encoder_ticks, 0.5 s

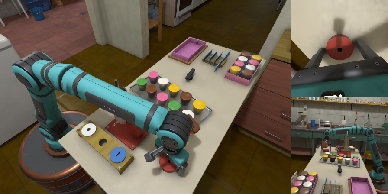R joints 2 20 78 0 82 -68, 855 -33 17, 0 0 -100, -91 41 0, 98. Base. Camera 898 -290 642, -31 61 -73, 91 41 -4
2075,2271,2937,2046,2982,1270,98,0,0,2048

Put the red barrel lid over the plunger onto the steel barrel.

2077,2270,2942,2052,2976,1267,70,0,0,2048
